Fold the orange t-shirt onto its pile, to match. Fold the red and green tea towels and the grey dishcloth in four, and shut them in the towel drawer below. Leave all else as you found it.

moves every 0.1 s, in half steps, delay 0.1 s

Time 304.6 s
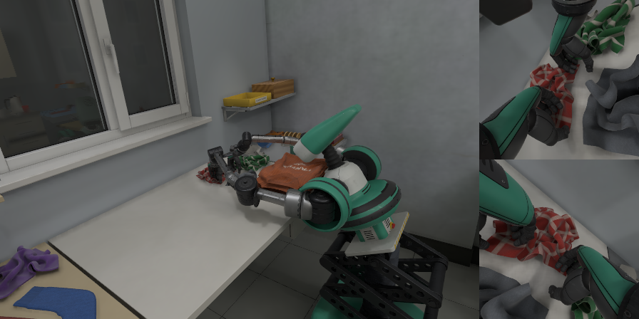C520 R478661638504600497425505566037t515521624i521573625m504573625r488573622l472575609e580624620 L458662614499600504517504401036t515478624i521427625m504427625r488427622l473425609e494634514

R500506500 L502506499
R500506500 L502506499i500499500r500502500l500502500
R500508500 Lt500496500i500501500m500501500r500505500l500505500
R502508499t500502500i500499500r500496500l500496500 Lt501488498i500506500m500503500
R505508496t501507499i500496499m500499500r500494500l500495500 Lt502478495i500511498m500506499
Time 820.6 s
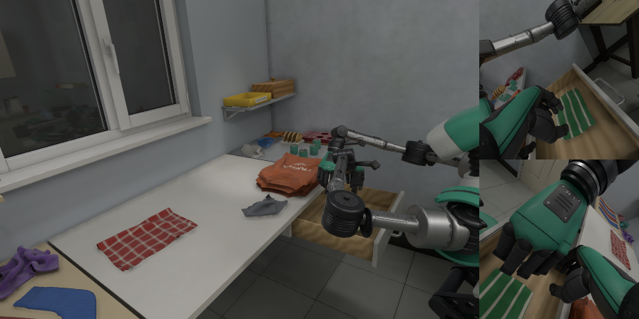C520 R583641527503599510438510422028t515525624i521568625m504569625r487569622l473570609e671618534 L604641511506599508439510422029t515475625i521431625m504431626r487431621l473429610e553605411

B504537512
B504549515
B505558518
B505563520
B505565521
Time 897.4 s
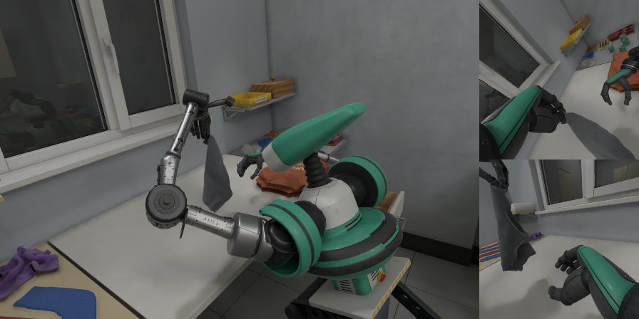C520 R495624535454562436411474538039t515520624i521574626m504575625r488575622l473577609e616634548 L463570504498595530506531405000t515448620i522443625m504450623r487450622l472448610e445587404

L500500500500532500500
L501500502499534498500
L500500500499532498500
L498500501500532500500
L497500499500532500500
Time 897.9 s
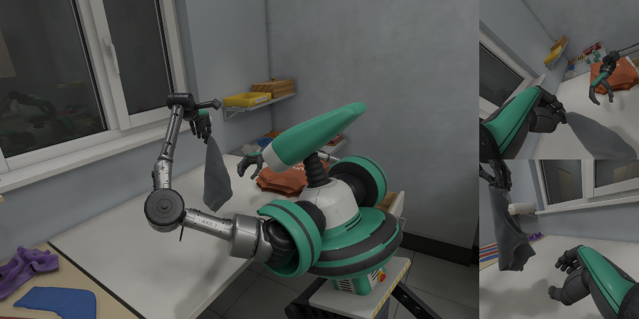C520 R494624535454562436411474538039t515520624i521574626m504575625r488575622l473577609e616634548 L463570504507595530479530407000t515448620i522443625m504450623r487450622l472448610e443590409

L500498500500534500500
L498500501500534500500e501502525
L501500502500534500500
L500500500499534498500
L500500500499534498500
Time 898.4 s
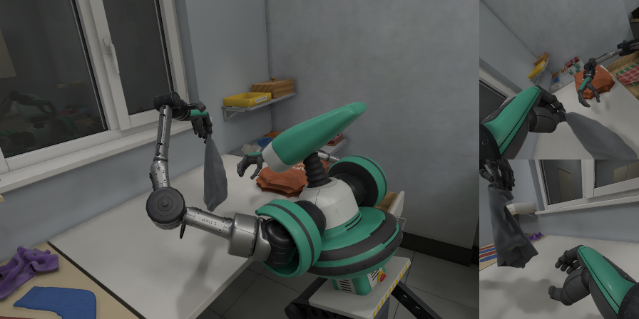C520 R494624535454562436411474538039t515520624i521574626m504575625r488575622l473577609e616634548 L463570504515595527452531418000t515448620i522443625m504450623r487450622l472448610e443592416

L498500501500534500500
L498500501498530501500
L500498500498528501500m501503498
L502498499500522500500
L503500501500514500500
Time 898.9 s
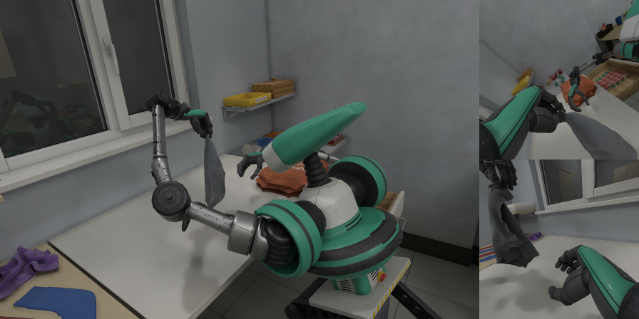C520 R494624535454562436411474538039t515520624i521574626m504575625r488575622l473577609e616634548 L462570504522595521431530434000t515448620i522443625m504450623r487450622l472448610e446591424

L500500500500506500500
hold
hold
hold
hold
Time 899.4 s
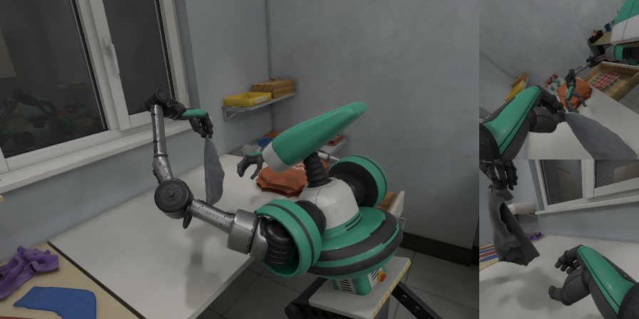C520 R494624535454562436411474538039t515520624i521574626m504575625r488575622l473577609e616634548 L463570504523595520429531437000t515448620i522443625m505450623r487450622l472448610e446591425

hold
hold
hold
hold
hold
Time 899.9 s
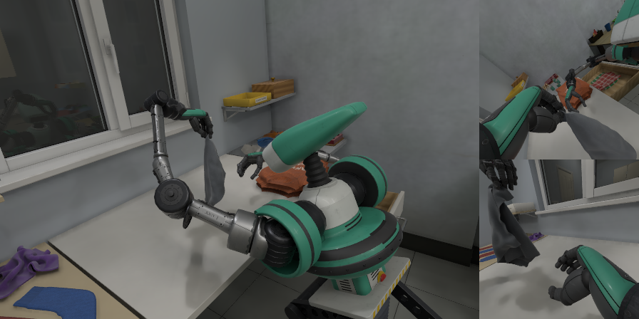C520 R494624535454562436411474538039t515520624i521574626m504575625r488575622l473577609e616634548 L463570504523595520429531437000t515448620i522443625m505450623r487450622l472448610e446591425

hold
hold
hold
hold
hold
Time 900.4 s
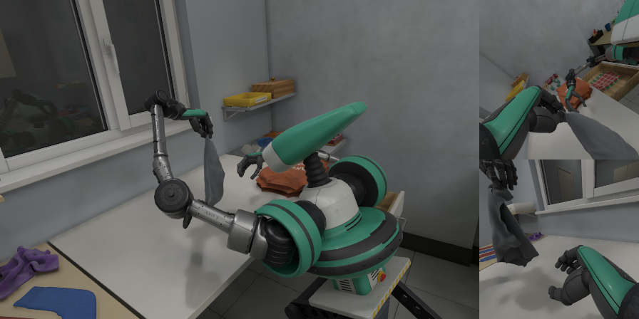C520 R494624535454562436411474538039t515520624i521574626m504575625r488575622l473577609e616634548 L463570504523595520429531437000t515448620i522443625m505450623r487450622l472448610e446591425

hold
hold
hold
hold
hold
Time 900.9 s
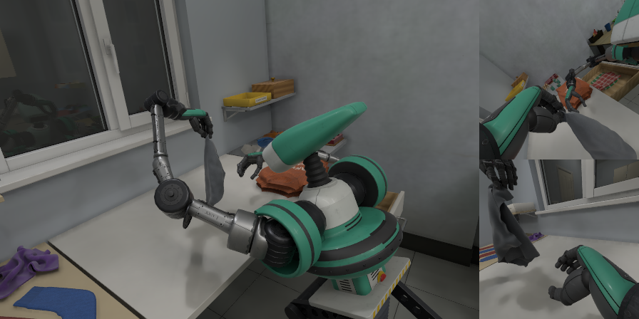C520 R494624535454562436411474538039t515520624i521574626m504575625r488575622l473577609e616634548 L463570504523595520429531437000t515448620i522443625m505450623r487450622l472448610e446591425

hold
hold
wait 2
R497496497500498500500 L499498498500502500500
R493490492497494499500m500499500l500499500 L501498497500504500500
R487484488497490497500 L500498496500506500500
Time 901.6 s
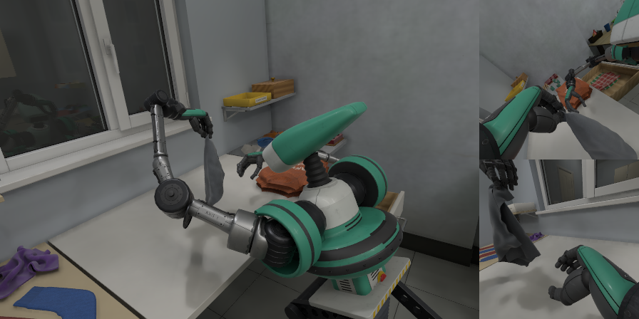C520 R494623534456562435411475537039t515520624i521574626m504575625r488575622l473577609e615634548 L463570503523595520428530438000t515448620i522443625m505450623r487450622l472448610e446591426

R482482486496486495500t500501500i500499500m499500500r500499500 L500498494500506500500
R476478483496482495500m500499500l500499500 L499498492500508500500
R474476478496480495500m500501500r500498500l500499500 L499498492500510500500
R474474476496480495500t501505500i500497500m500499500r500499500l500499500 L499498492500510500500
R472474478495482493500t500501500i500499500m500498500r500499500l500498500 L498498490498510501500
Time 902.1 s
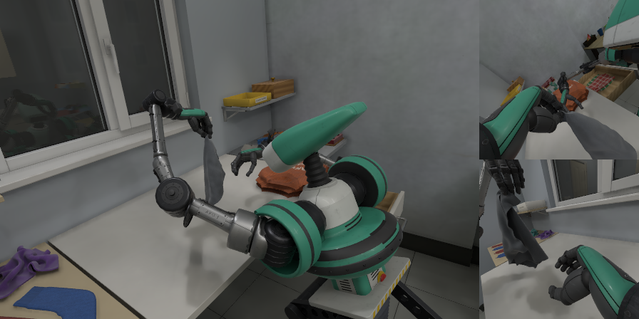C520 R488618529470561427405480523037t515522624i521572626m504574625r488573622l473575609e601635551 L462570502524595518424531443000t515448620i522443625m505450623r487450622l472448610e447591427

R472476478495482493500t500504500i500497500m500498500l500499500 L498498490498510501500
R472478477495480493500t500499500i499500500m500498500r500499500l500499500 L498496490500510500500
R471478475495480493500 L500496489500510500500
R471480475497482493500t500499500m500499500r500499500l500499500 L500496489500510500500
R471482475497482493500 L500498489500508500500
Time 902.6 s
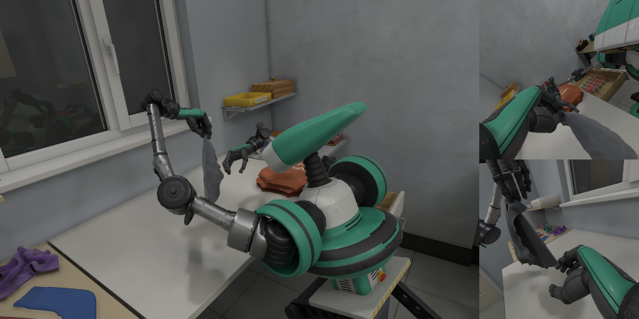C520 R482612523487560421401487507033t515523624i520571626m504571625r488572621l473574609e584633552 L462569499526595516419530450000t515448620i522443625m505450623r487450622l472448610e448590429

R471482475498482494500i501499500r500499500l500499500 L500498489500510500500e503492497
R468482474498482494500t500501500m500499500 L498498488500510500500e503492497
R468482474499482492500m500501500r500499500l500499500 L498496488500510500500e504496505
R468484472499482492500m500499500 L498496488500510500500
R470486471499482492500i500499500m500501500r500499500 L498498490500508500500
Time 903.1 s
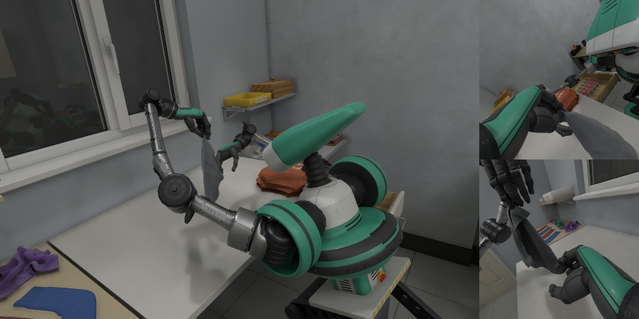C520 R474608516505558419401494490032t515523624i521570626m504571625r488571621l473573609e568627549 L461569496527595514415530457000t515448620i522443625m505450623r487450622l472448610e448589429

R471488475499484492500t500501500m500498500 L498498488500508500500
R475488480500486494500 L500498489498508501500
R481492484500488496500 L501496491498506501500
R489494487500492496500 L500496496500504500500
R495496491
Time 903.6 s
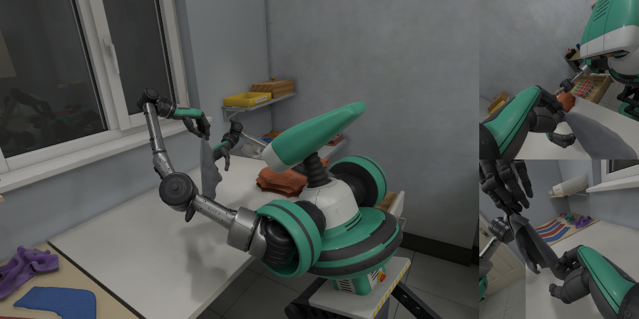C520 R469606511518557420402500478030t515524624i521569626m504569625r488570621l473573609e556622544 L461568494528595512413530462000t515448620i522443625m505450623r487450622l472448610e449589430

L501500497
hold
hold
R500498500
hold
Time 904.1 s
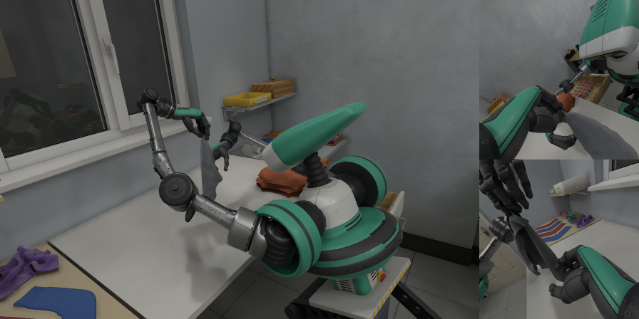C520 R469606510518557420402500478030t515524624i521569626m504569625r488570621l473573609e556622544 L461568494528595512412530462000t515448620i522443625m505450623r487450622l472448610e449589430

hold
hold
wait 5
R501500497l500499500
R502500493i500499500r500499500l500498500
R504500488t500505499i500497499m500499500
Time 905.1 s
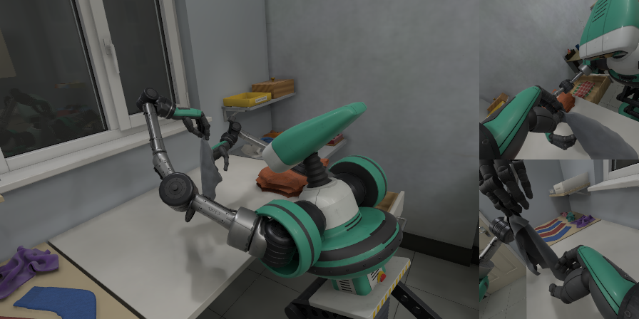C520 R469606510518558420402500478030t515524624i521569626m504569625r488570621l473572609e556622544 L461568494528595512412530462000t515448620i522443625m505450623r487450622l472448610e449589430

R504498483t500502500i500498500m500498500r500498500e508500505
R505498481t500503500i500498500m500499500l499498500e508500505
R507498478t500507499i499496500m500498500r500498500
R506500476t500501500i500499500m500499500l500498500
R506500476t500505499i500497499m500498500
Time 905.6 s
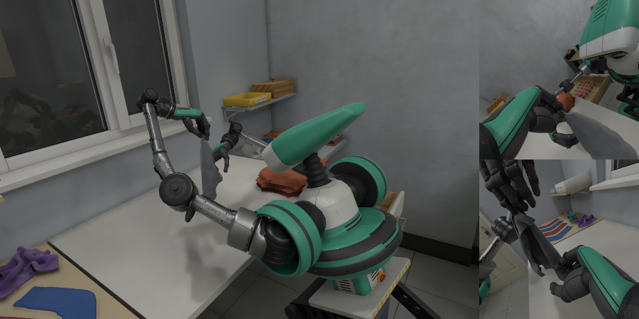C520 R470605506518558420402500478021t515530624i521565625m504567625r488567621l472570609e557623545 L461568494528595512412530462000t515448620i522443625m505450623r487450622l472448610e449589430

R506500476t500497501i500501500r500499500
R506500476m500501500l500499500
R506498476t500497501m500499501
R506498476t500499500m500499500
R506498476
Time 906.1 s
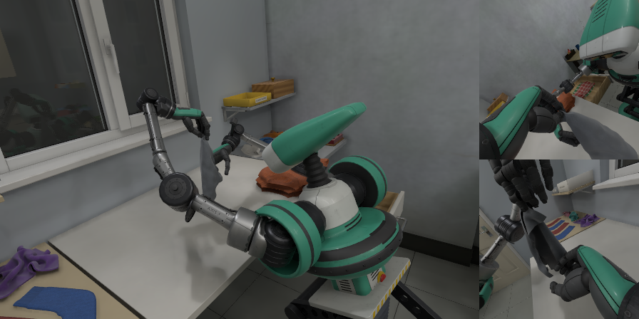C520 R471606499518558420402500478023t515528625i521565625m504566626r488566621l473568609e558624545 L461568494528595512412530462000t515448620i522443625m505450623r487450622l472448610e449589430

R504500477
R502498478
R501498480
R501498485
R501498491
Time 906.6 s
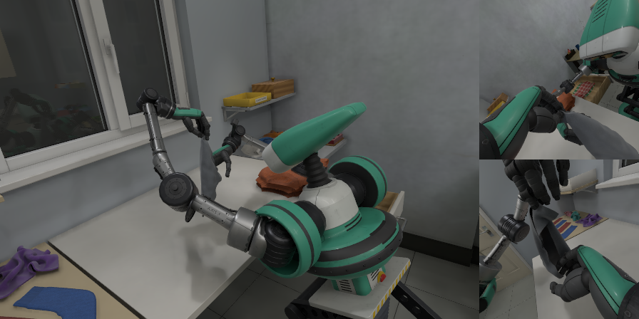C520 R472605494518558420402500478022t515528624i521565625m504565625r488566621l473568609e558625545 L461568494528595512412530462000t515448620i522443625m505450623r487450622l472448610e449589430

R500498496
R501500497
hold
hold
hold
hold
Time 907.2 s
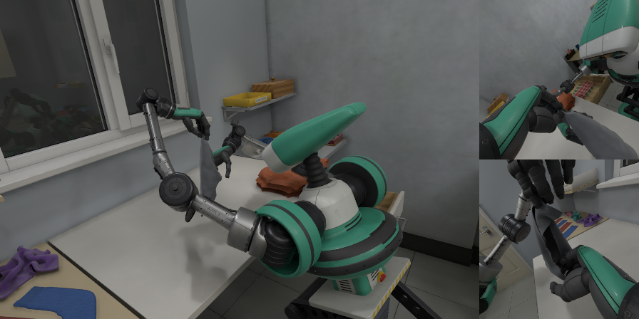C520 R472605493518558420402500478022t515528624i521565625m504565625r488566621l473568609e558625545 L461568494528595512412530462000t515448620i522443625m505450623r487450622l472448610e449589430

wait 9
Rt500502500i500498500m500498500r500497500l500498500
R501502497t500505499m500499500r500494500l500494500
R500502496t500502500m500498500r500499500l500498500
R500504496t500504500i500496500m500495500r500496500l500495500
Ri500496500l500497500
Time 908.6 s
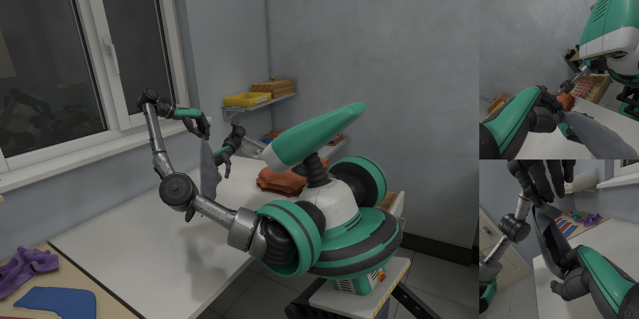C520 R472606493518558420402500478017t515531624i521563625m504563625r488563621l473564609e558625545 L461568494528595512412530462000t515448620i522443625m505450623r487450622l472448610e449589430

R501502497t500502500i500498500m500499500r500496500
Rt500508498i500496499m500498499r500495500l500496500
Rt500501500i500498500m500498500r500498500l500498500
R500500500t500502500i500499500m500499500r500497500l500497500
Rt501510496i500494498m500497499r500497500l500497500
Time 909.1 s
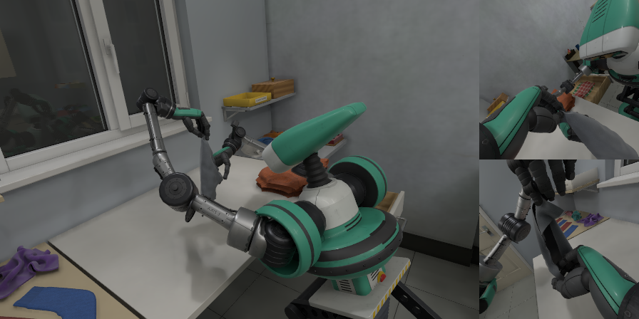C520 R472606492518558420402500478007t515537624i521558625m504558625r488557621l473559609e558626545 L461568494528595512412530462000t515448620i522443625m505450623r487450622l472448610e449589430

Rt502522491i499488496m500494498
Rt503525489i499487495m500493497l500498500
Rt503520491r500499500
Rt503519491i500487495m501495498r500498500l500498500
hold
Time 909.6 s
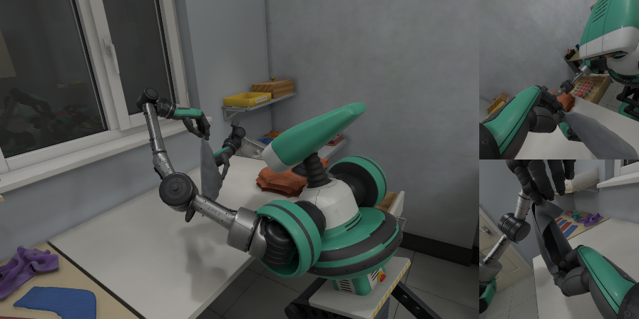C520 R472606492518557420402500478000t515545621i520556624m504555623r488554622l473556609e558626545 L461568494528595512412530462000t515448620i522443625m505450623r487450622l472448610e449589430

Ri499486494r500498500l500498500
Rt503519491m500494498
hold
Ri500485494
Rr500499500l500499500
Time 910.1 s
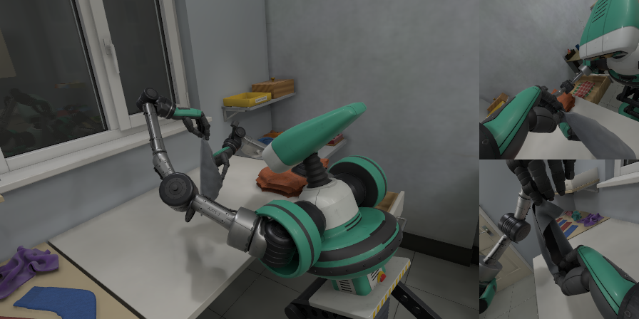C520 R472606492518557420402500478000t515546621i519556625m504554624r488552622l473554609e558626545 L461568494528595512412530462000t515448620i522443625m505450623r487450622l472448610e449589430

Rt504519490
Rm500494497
hold
hold
hold
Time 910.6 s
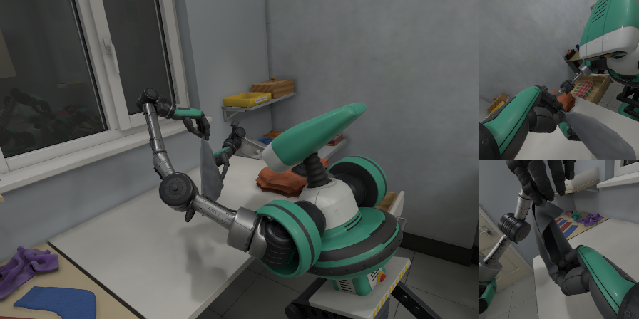C520 R472606492518557420402500478000t515546621i521556625m504554624r488551622l473553609e558626545 L461568494528595512412530462000t515448620i522443625m505450623r487450622l472448610e449589430

Ri499484494
hold
hold
Rt503520490m501494498r500499500l500499500
hold
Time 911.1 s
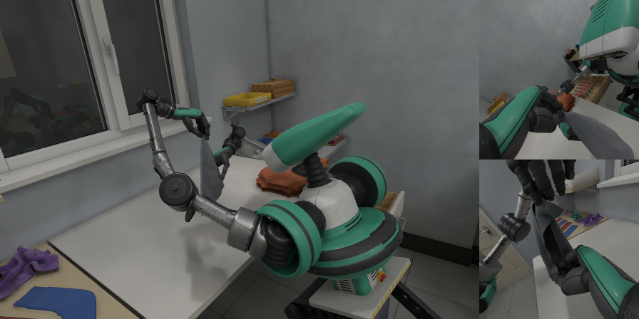C520 R472606492518557420402500478000t515546621i520556625m504553624r488550622l473552609e558626545 L461568494528595512412530462000t515448620i522443625m505450623r487450622l472448610e449589430

Ri499484493
hold
hold
Rm500494497
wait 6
R503498501 L499498498500496500500
R506496504503504501500 L499500496498490501500
R509494507505506502500 L497500493499484503500
R511494511507508502500 L497502493499480503500
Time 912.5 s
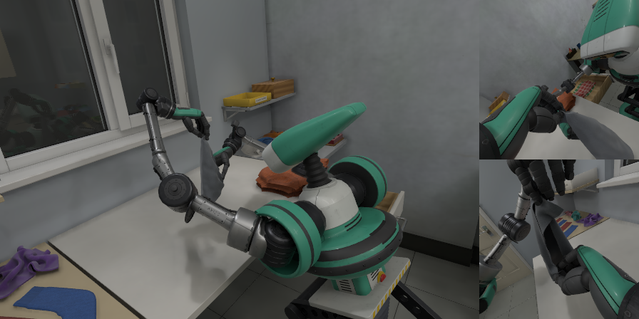C520 R473606493516558420402500480000t515546621i520556625m503553624r488550622l473552609e560625546 L461569493527596512414530458000t515448620i522443625m505450623r487450622l472448610e447590428

R511492513509510501500 L496502491500474504500
R512492515509512501500 L496504489497470503500
R514490514510512503500e526482511 L495504487497468503500e486506452
R512490515511512502500e526480511 L496506489497470503500e488504453
R509490513513512501500 L496506489498470505500
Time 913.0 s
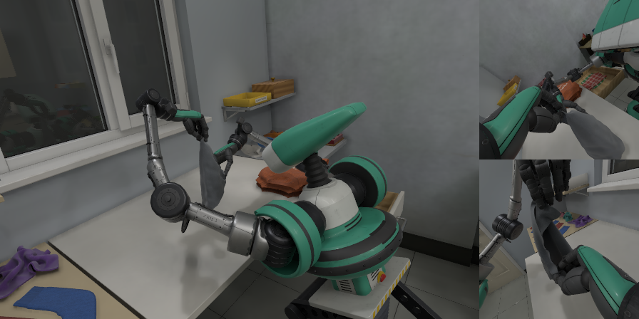C520 R475604497508565424401500489000t515546621i520556625m503553624r488550622l473552609e566622549 L459570491520597516426526438000t515448620i522443625m505450623r487450622l472448610e444592417

R509492512513512499500 L494508490497470503500
R507492512513512499500 L492506490499470503500
R507492512513512499500 L495506491499470503500
R506490510513512499500 L495508491497468503500
R506490510515512499500 L495508491496468501500
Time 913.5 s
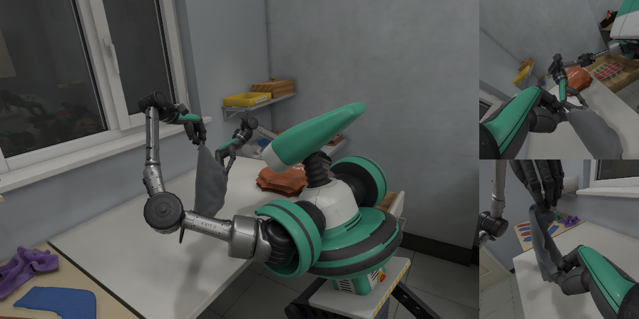C520 R477603501500573431400500500000t515546621i520556625m503553624r488550622l473552609e570617550 L457572489512597519445522420000t515448620i523443625m505450623r487450622l472448610e442593408

R504492511515512501500 L492510490498468501500
R502492512515514501500 L492512490499470503500
R502492510515514501500 L495514491499470503500e501502463
R504490509517514500500 L495512491498468501500e502498467
R503490507517514500500 L495512491498468501500e503498469
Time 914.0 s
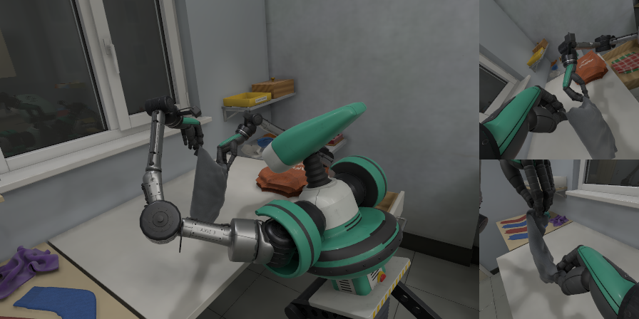C520 R477601504492581442401499512000t515546621i520556625m503552624r488550622l473552609e572611551 L455575487506598519469520407000t515448620i523443625m505450623r487450622l472448610e442594399

R501490508517514500500 L493514492496468501500
R498490507515514501500 L493514492496470501500
R498490507515512499500 L493512492497470499500
R498490505515512499500 L495512493497470499500
R498490505515512501500 L495512493496470500500
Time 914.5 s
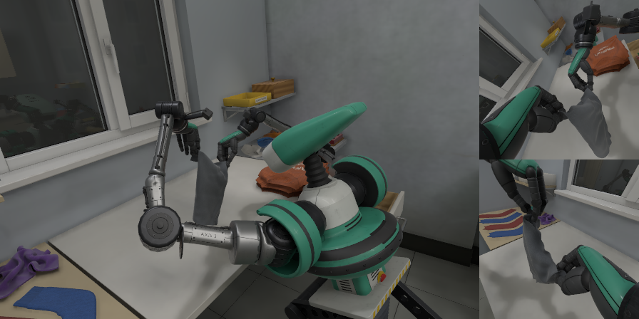C520 R477599506487588455403497524000t515546621i520556625m503552624r488550622l473552609e573605550 L453579485501598517496517402000t515448620i523443625m505450623r487450622l472448610e443594393

R498490505516514498500 L495514493496470500500
R498488505516514498500 L495512491496470500500
R495486504516514498500t503520490 L495512491497470499500
R495488504516512496500 L495514491497470499500
R495486504514512497500i500483493r500499500 L495514493496470500500
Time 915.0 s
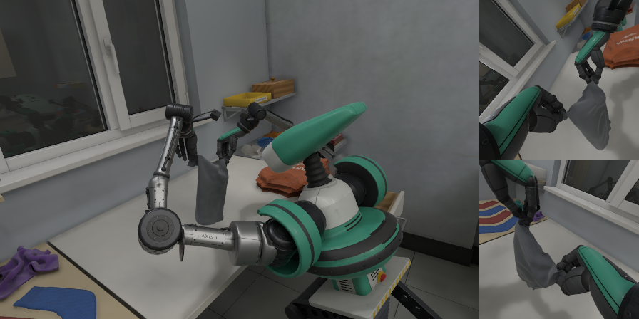C520 R476596508483594470406494535000t515546621i520556626m503552624r488550622l473552609e571599548 L451583483498599514523514404000t515448620i523443625m505450623r487450622l472448610e443594391

R497488503516514496500 L495514493496470500500
R496488506515514494500 L495514493496470501500
R495486504515514494500t502520490l500499500 L493514492497468499500e504492494
R495486504515514494500m501494498 L493514494497468499500e506486498
R495484504515514494500 L495514493497468499500
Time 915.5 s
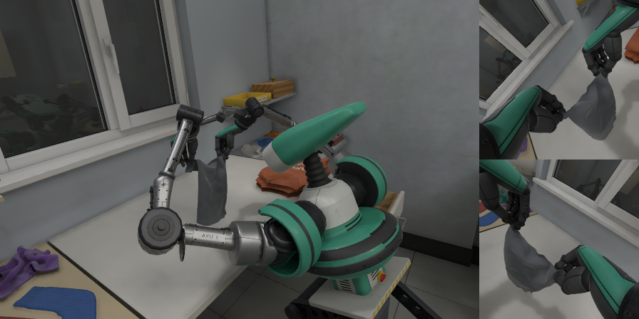C520 R475594510485598484411493545000t517547621i524555626m503552624r488549622l473551609e568591545 L450587481496599510549511414000t515448620i523443625m505450623r487450622l472448610e444592390

R495486504515512494500t502520490 L498512494496472500500
R496488501513512495500 L496510495496476500500
R496492501509510496500r500499500 L497508497497480499500
R498494501506506498500i496483493 L499506496498486501500
R499496503504502499500
